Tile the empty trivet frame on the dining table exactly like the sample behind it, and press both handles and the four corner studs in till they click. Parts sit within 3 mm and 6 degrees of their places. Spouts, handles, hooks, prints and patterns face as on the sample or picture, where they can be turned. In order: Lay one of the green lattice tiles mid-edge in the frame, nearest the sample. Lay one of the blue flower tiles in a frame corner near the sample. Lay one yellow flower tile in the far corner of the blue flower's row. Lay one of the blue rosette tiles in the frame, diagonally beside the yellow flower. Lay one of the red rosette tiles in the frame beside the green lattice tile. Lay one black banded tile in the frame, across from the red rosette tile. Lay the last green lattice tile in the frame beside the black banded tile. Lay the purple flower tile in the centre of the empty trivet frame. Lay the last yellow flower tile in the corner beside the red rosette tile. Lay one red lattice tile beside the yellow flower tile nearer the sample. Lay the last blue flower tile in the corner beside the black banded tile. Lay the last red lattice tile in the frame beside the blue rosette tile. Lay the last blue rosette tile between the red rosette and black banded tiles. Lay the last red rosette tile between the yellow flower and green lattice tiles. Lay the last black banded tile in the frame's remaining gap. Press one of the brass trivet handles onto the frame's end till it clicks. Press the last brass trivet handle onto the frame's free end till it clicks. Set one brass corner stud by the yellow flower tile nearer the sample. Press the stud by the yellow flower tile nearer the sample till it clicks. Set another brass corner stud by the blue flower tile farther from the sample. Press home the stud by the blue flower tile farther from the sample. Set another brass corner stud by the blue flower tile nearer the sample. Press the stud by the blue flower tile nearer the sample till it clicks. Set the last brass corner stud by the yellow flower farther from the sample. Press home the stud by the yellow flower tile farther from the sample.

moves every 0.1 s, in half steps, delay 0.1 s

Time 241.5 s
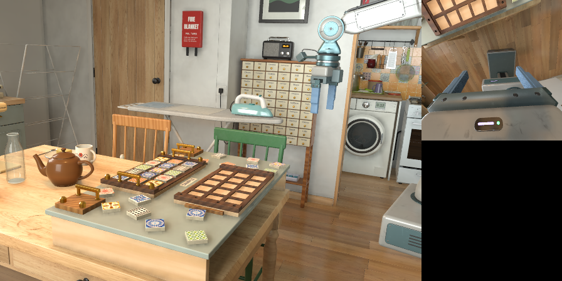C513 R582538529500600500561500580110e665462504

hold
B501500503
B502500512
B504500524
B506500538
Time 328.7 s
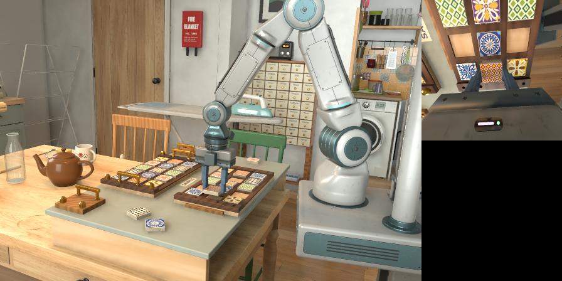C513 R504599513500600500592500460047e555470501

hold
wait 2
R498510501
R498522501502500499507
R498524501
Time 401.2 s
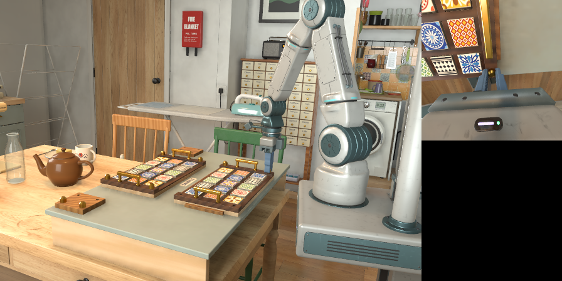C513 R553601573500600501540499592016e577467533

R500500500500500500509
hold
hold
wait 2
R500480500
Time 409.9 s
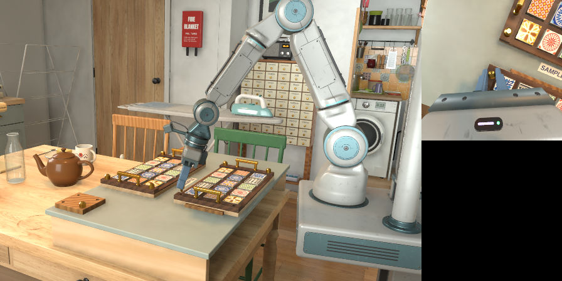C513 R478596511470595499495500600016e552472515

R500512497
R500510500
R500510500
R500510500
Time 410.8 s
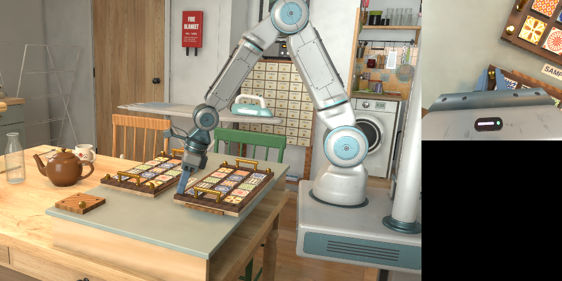C513 R478600511470595498494500600016e549473515

R500506500500500500510
R500504500500500500508
hold
hold
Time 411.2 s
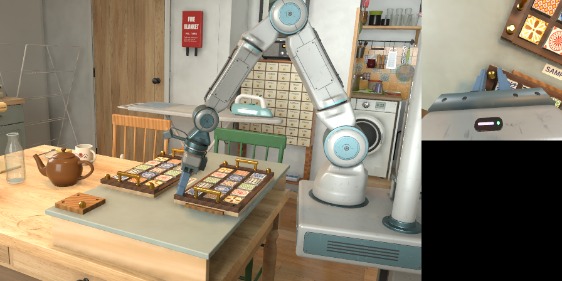C513 R478600511470595499494500600024e549474515

R500498500499500498500
R503488500500500490500
R504476502502500479500
R506480501502500473500
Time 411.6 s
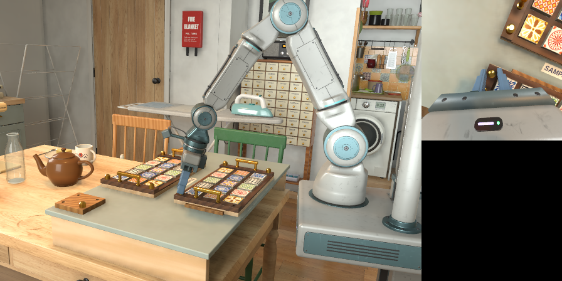C513 R479598511477597499494500600024e549474516

R506492501501500474500
R504500499500500483500
hold
hold
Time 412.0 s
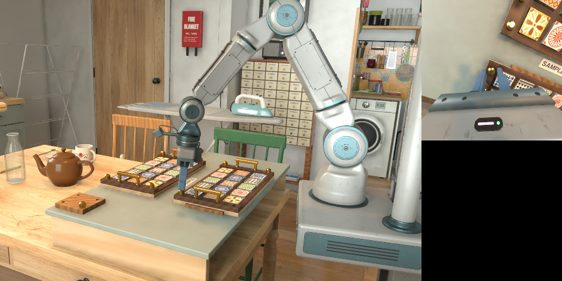C513 R480597511490599499494500600024e547475516

R500500500501500502475
R498500501
R500498500500500500500
hold
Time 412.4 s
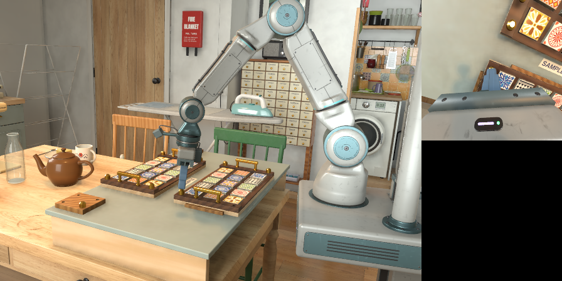C513 R480597511490599500494500600000e547475516

R500500500500500497500e497502510
R500506500502500489500e484510509
R498510501501500482500
R498518501499500486500
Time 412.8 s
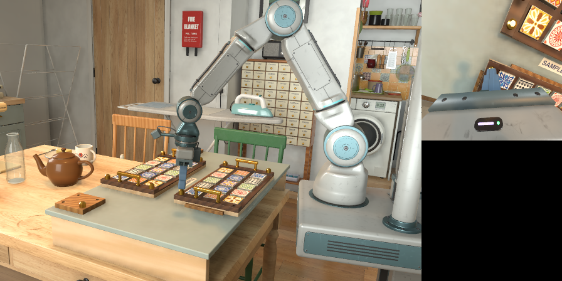C513 R480598511497600500494500600000e544477517

R500520500
R501530502
R501536502
R500538500
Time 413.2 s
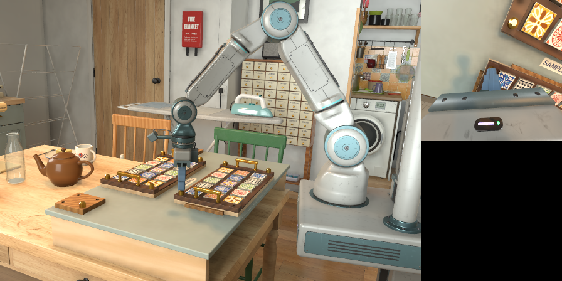C513 R480598511498600500494500600000e542478518

R500538500500500497500
hold
hold
R500522500
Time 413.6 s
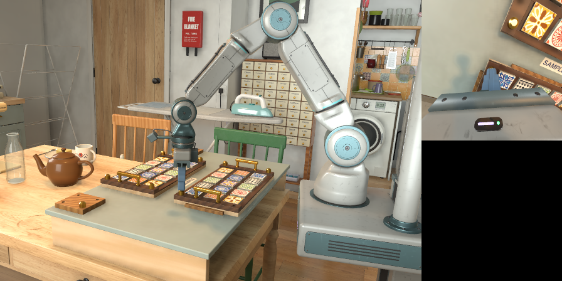C513 R480598511499600500494500600000e542478518

R500508500
R500500500
R500496500500500500525
R500494500
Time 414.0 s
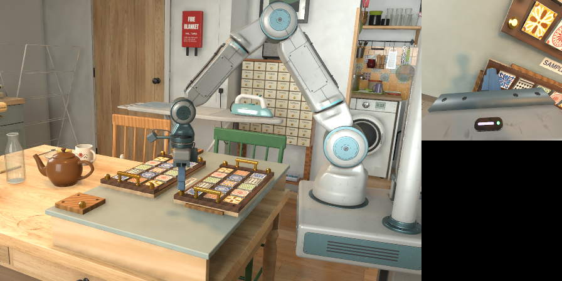C513 R480598511500600500494500600012e543478517

hold
hold
R500504500
R500514500
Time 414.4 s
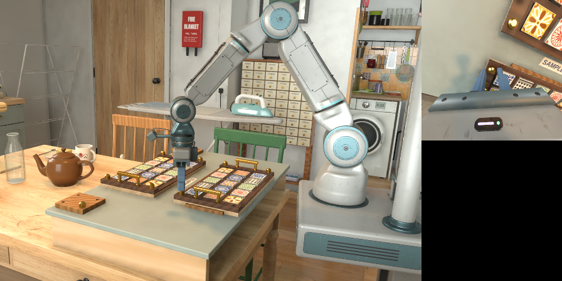C513 R479597511500600500494500600025e543478517

R500524500
R500520500
hold
hold
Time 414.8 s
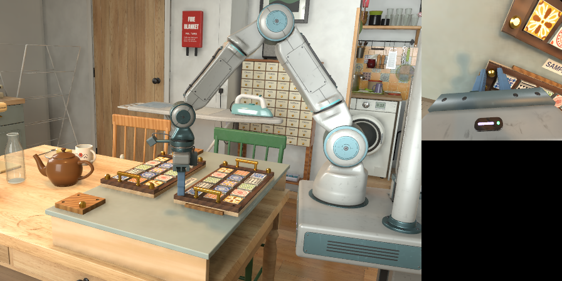C513 R479601511500600500494500600025e541479518

R500500500500500500484
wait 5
R500498500
hold
hold
hold
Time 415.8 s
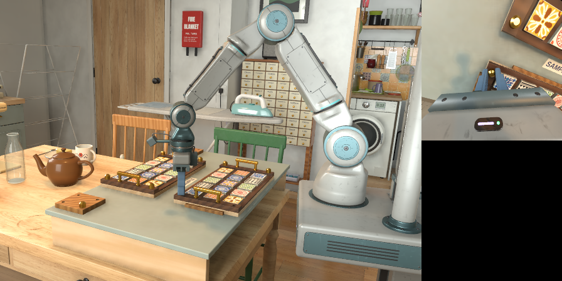C513 R480601511500600500494500600017e541479518

R500500500500500500510
R500500500500500500509
hold
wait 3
R501482502
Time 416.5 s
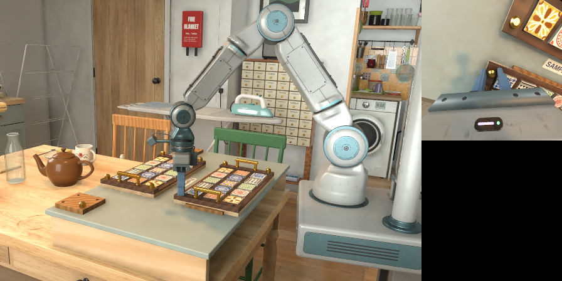C513 R479601511500600500494500600026e541479518

R497464500500502500500
R476462491500506503500
R450474483500512503500
R424486475500516500500
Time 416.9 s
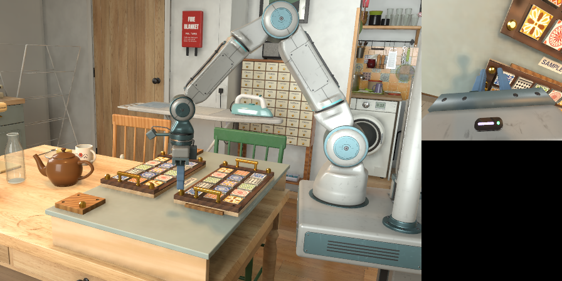C513 R476595510499600500497500600026e542478516

R409490468501518502506
R402492466501520502500
R401496467501520502500
R401500467500518503500
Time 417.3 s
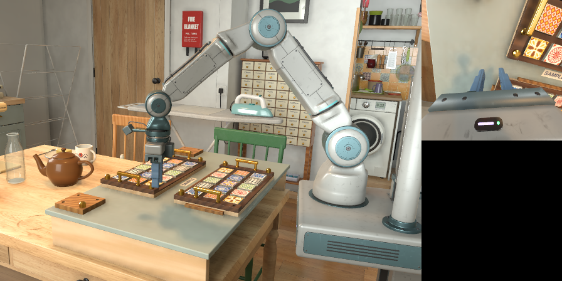C513 R457592503499600501511500599032e530487512

R402502466500518503500
R403504467500518503500
R402510466500518503500
R401514467501518504500
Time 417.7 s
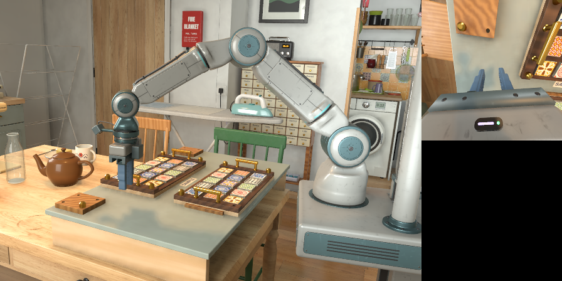C513 R437593496498600501524500597032e516502507

R403516467501518504500
R420516473500518503500
R437514479500516503500
R459510488501510502500
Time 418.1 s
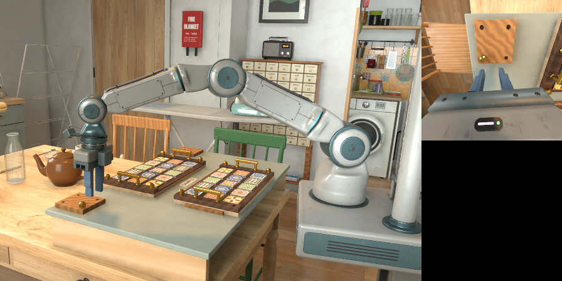C513 R418597490497600501537500593032e505523500

R478508494501506502500
R490504497
hold
hold
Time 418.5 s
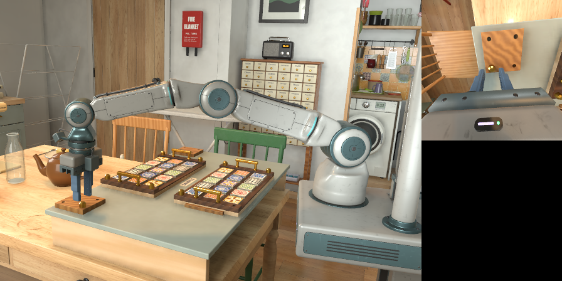C513 R414598488496600502540500591032e503529499

hold
hold
R498518501
R498534501
R498534501
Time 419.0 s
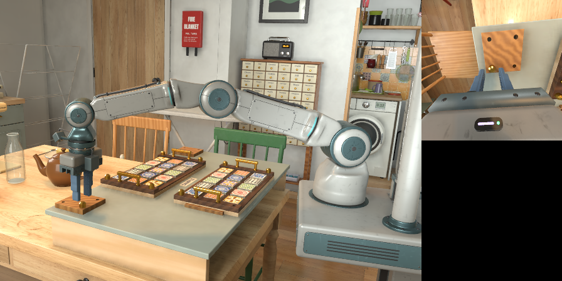C513 R414600488496600502540500592032e503530499

R498520501
hold
R500504500
R500500500500500500476
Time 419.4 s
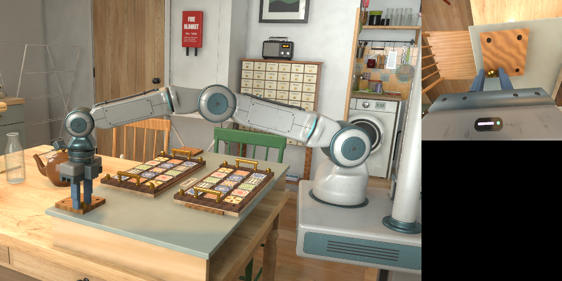C513 R414604488496600502540500592032e502532499

hold
hold
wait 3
R501494502
R501486502
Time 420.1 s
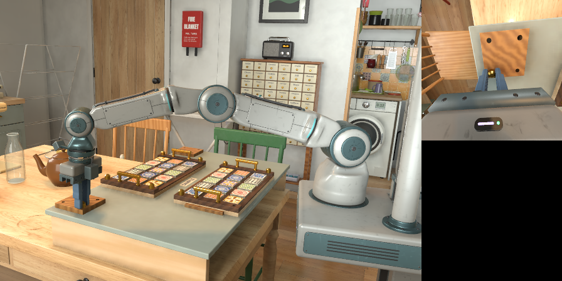C513 R414604488496600502540500592016e502532499

R500476500
R504472499
R528474501
R555478504
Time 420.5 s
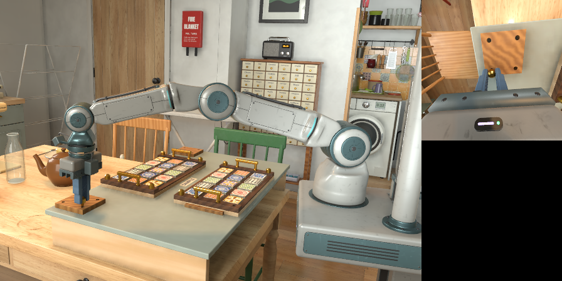C513 R414600488496600502540500592016e504525500

R584480505
R601484505
R609486506
R612488506
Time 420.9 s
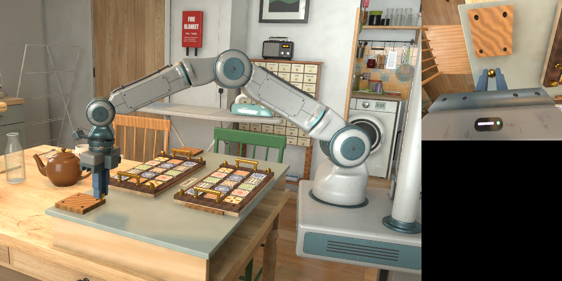C513 R432596489495600502540500592016e517501502

R612490506
R610490508e570428513
R610492508e570434513
R609492506
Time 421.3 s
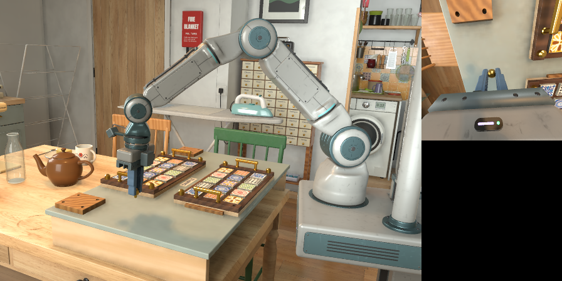C513 R455594491495600502540500592016e532485504

R608490504
R609490506
R609490506
R609490506
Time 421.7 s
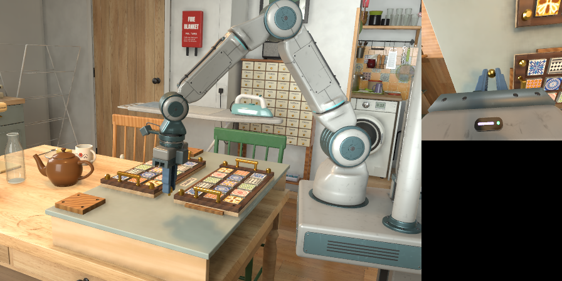C513 R478592492495600502540500592016e548474504

R608488504
R606488506
R605496507
R599506506
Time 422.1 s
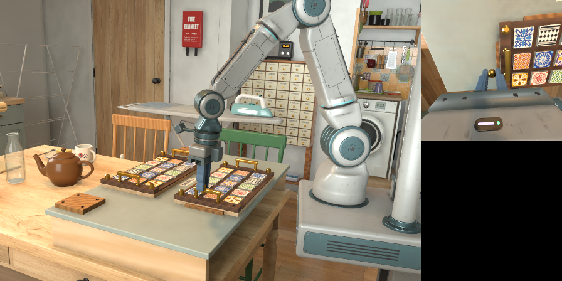C513 R501590493495600502540500592016e565466504

R580524503
R556536501500500500500
R531532502
R518520501
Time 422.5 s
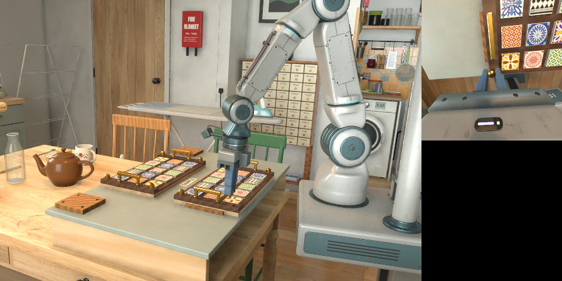C513 R516595494495600502540500592016e569465504

R508508501
hold
hold
hold
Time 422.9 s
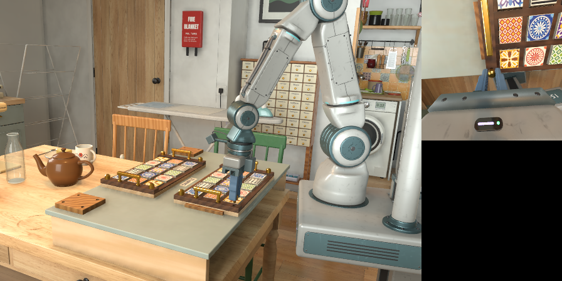C513 R518597494495600502540500592016e569465504

hold
R500506500
R500510500
R500512500
R500510500
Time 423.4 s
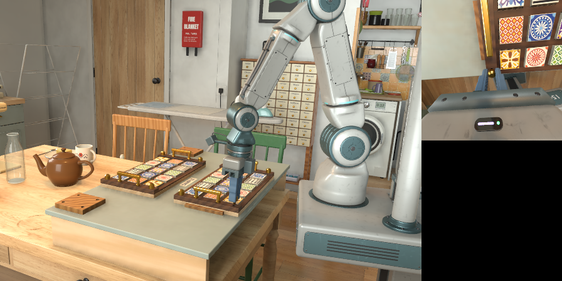C513 R518598494495600502540500592016e567466504

R500510500
R498510501
hold
R500502500
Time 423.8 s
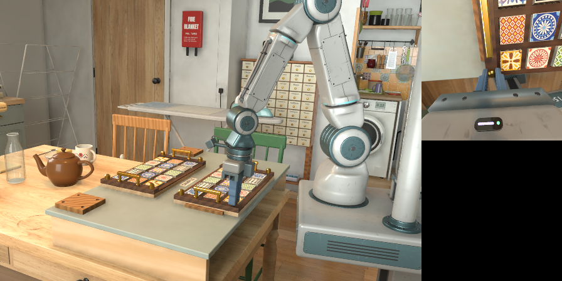C513 R518600494496600502540500592016e564466504

hold
hold
R500502500
R500504500500500500510
R500504500500500500508
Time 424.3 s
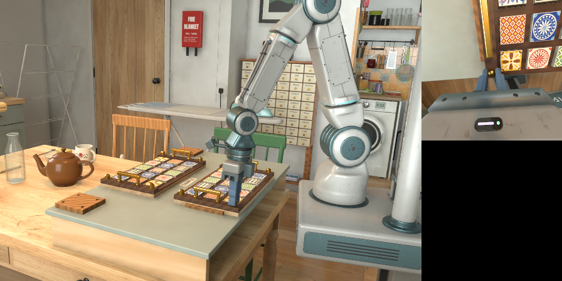C513 R518601494495600502540500592016e564467503

hold
hold
R500498500
R500484500499500498500
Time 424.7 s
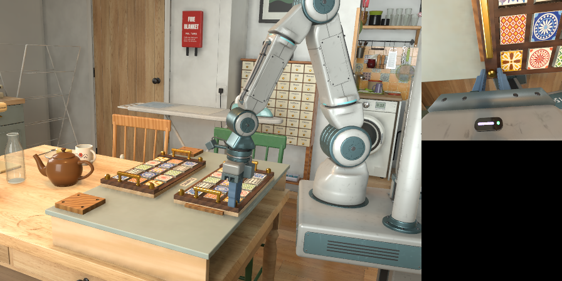C513 R518601494495600502540500592024e564467503

R502470499498500497500
R503476500498500497500
R503492500499500496500
hold
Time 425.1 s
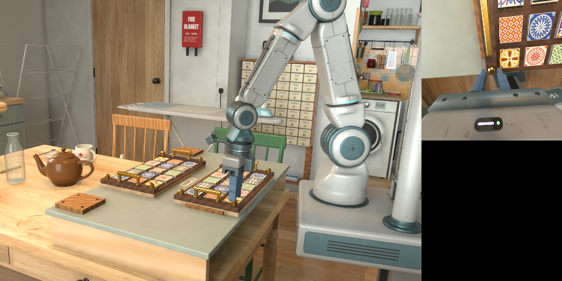C513 R518597494498600501540500592024e568465504

hold
hold
R500500500500500500476
hold
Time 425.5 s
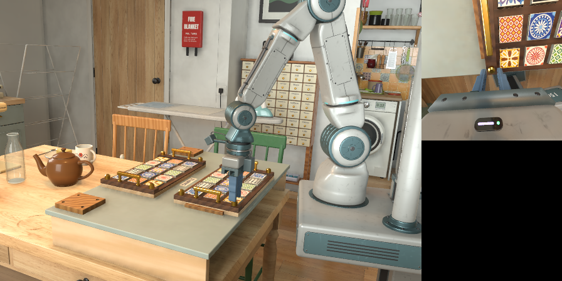C513 R518597494498600501540500592004e567465504

hold
hold
R500502500
R500506500499500498500
R500512500
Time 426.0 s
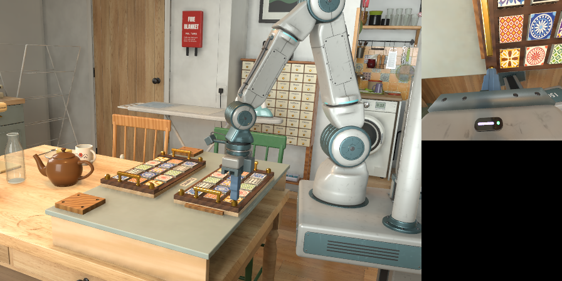C513 R518598494499600501540500592000e567466504

R498516501499500498500
R500522500
R500528500
R498530501
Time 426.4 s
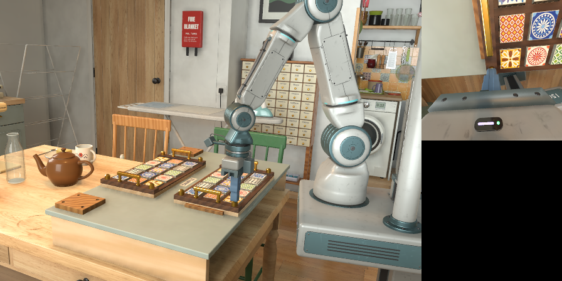C513 R518598494499600500540500592000e565466504

R498532501
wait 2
R498520501
R498508501
R498500501
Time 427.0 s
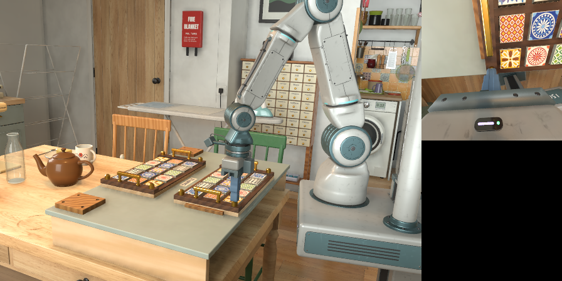C513 R518598494500600500540500592000e566466505

R498496501500500500525
hold
R501496502
hold
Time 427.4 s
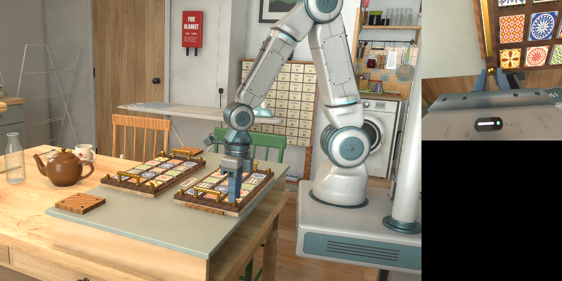C513 R518598494500600500540500592025e566466505

R500502500
R500514500
R500524500
R500520500
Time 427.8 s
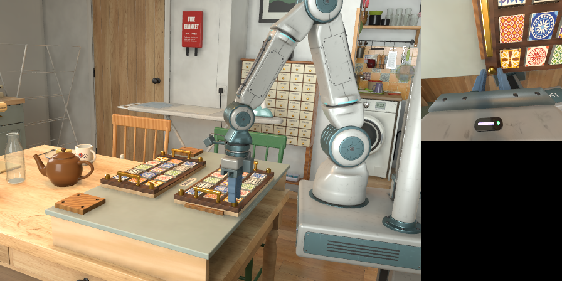C513 R518599494500600500540500592025e564467505

hold
hold
R500500500500500500484
R500500500
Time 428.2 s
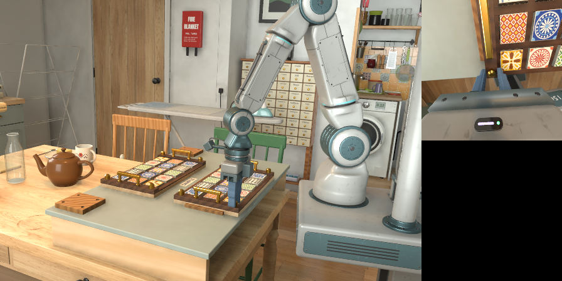C513 R518601494500600500540500592022e563467504

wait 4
R500498500
hold
hold
hold
R500500500500500500510
R500500500500500500509
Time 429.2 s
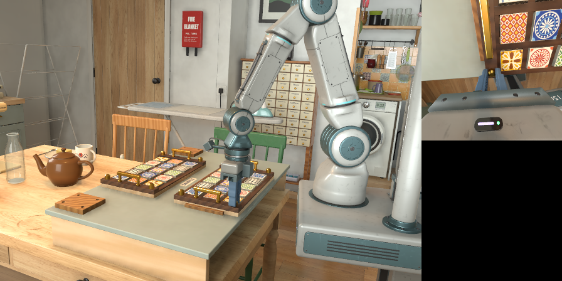C513 R518601494500600500540500592018e563467504

hold
hold
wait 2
R500482500
R500460500
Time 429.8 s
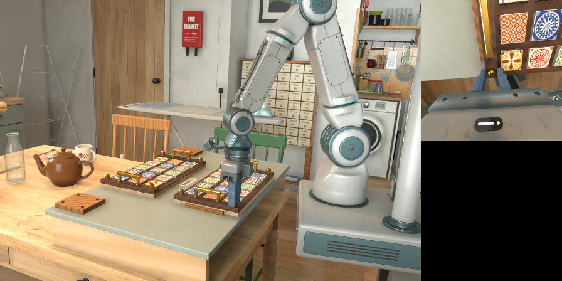C513 R518600494500600500540500592025e564467504

R501446502
R501444504
R492446519
R482448536500500500540
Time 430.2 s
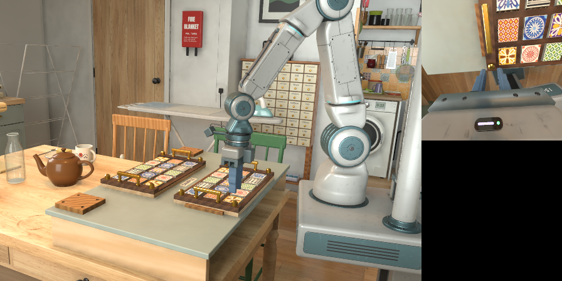C513 R517588495500600500540500592025e575463505

R473444555500502500540
R467438567500500500540
R463434575500500500540
R463436577500500500540
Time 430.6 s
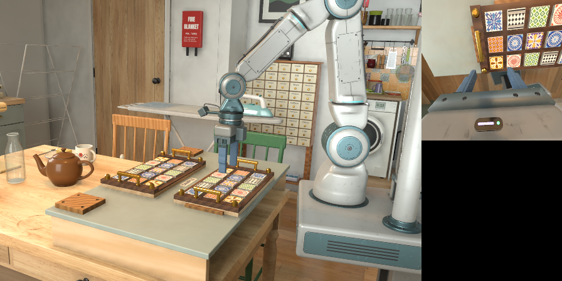C513 R511575509499600500540500592101e581463507

R461440579
R463444577
R466456568
R473468555
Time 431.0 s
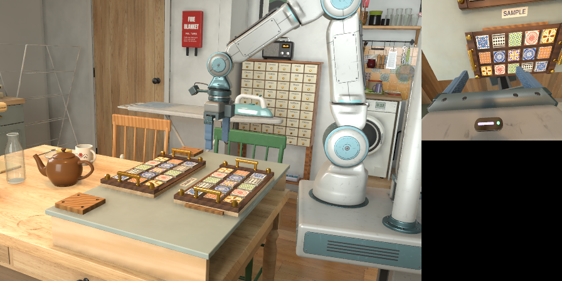C513 R503563525500600500540500592110e579463509

R482482536
R488492521
R496498508
hold
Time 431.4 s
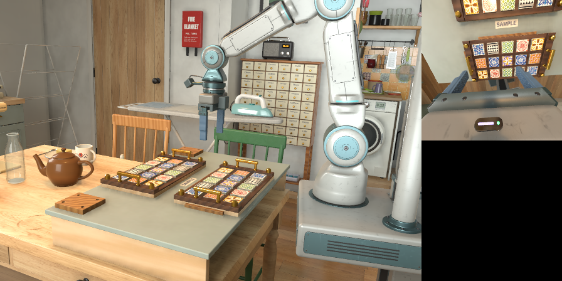C513 R500561530500600500540500591110e577463510

hold
R500500500
hold
hold
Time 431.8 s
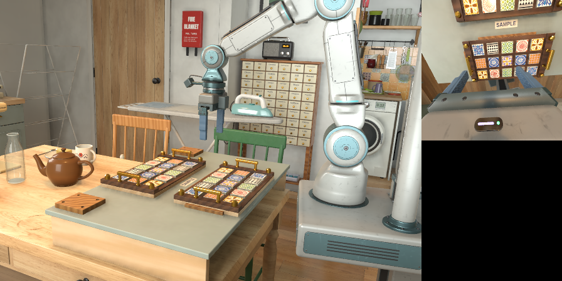C513 R500561530499600500540500591110e577463510

hold
hold
hold
hold
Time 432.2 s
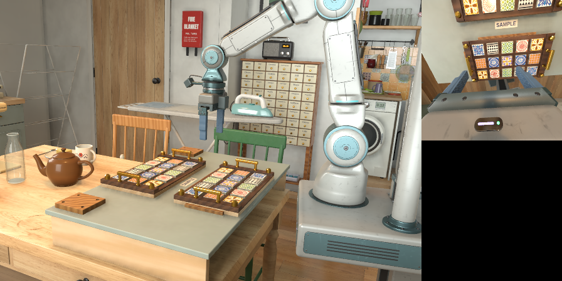C513 R500561530499600500540500591110e577463510

hold
hold
hold
hold
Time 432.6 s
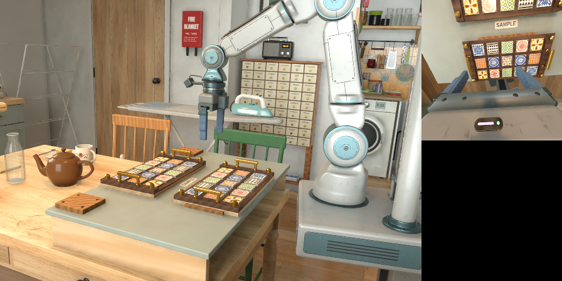C513 R500561530499600500540500591110e577463510

done
